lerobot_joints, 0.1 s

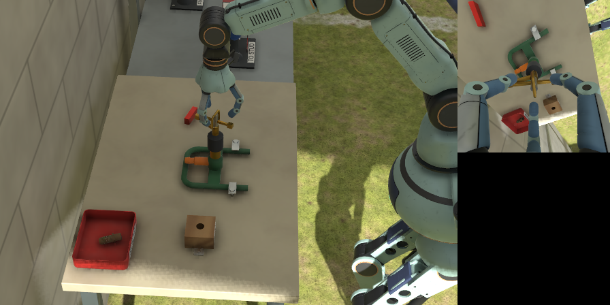R joints -6 26 81 -1 66 -121, 541 56 1052, 0 0 -100, -61 79 0, 63, tips 0 -40 146, 34 19 146, -34 20 147. Torso joints 277. Base. Camera 310 1494 2265, 10 -73 -68, -99 -15 1
{"j1.pos": -6.0, "j2.pos": 26.1, "j3.pos": 80.8, "j4.pos": -0.9, "j5.pos": 65.6, "j6.pos": -121.0, "grip.pos": 44, "thumb_x.pos": 0.0, "thumb_y.pos": -39.9, "thumb_z.pos": 146.3, "index_x.pos": 34.0, "index_y.pos": 19.4, "index_z.pos": 146.3, "middle_x.pos": -34.2, "middle_y.pos": 19.8, "middle_z.pos": 146.6, "t1.pos": 276.9, "forward.pos": 0.0, "left.pos": 0.0, "turn_left.pos": 0.0}

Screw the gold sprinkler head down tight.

{"j1.pos": -6.0, "j2.pos": 27.9, "j3.pos": 83.2, "j4.pos": -0.9, "j5.pos": 61.5, "j6.pos": -129.4, "grip.pos": 42, "thumb_x.pos": 0.0, "thumb_y.pos": -37.9, "thumb_z.pos": 146.2, "index_x.pos": 31.2, "index_y.pos": 18.0, "index_z.pos": 145.8, "middle_x.pos": -31.3, "middle_y.pos": 17.9, "middle_z.pos": 146.1, "t1.pos": 276.8, "forward.pos": -0.2, "left.pos": -0.1, "turn_left.pos": 0.0}
